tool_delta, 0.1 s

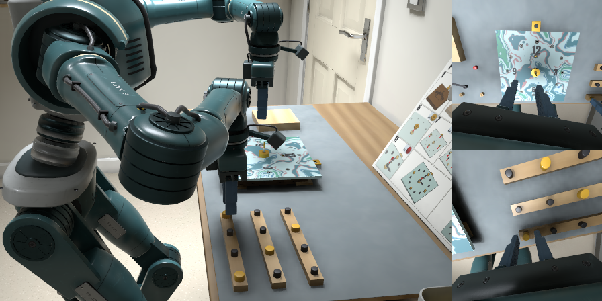R 8 444 744, 1 100 0, 11 0 -99, 31. L 85 352 1004, 1 100 1, -12 1 -99, 35. Base. Camera 498, 0 41 91, 100 0 0

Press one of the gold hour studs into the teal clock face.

R498498505500500500500 L488462467500500493497 B500500500
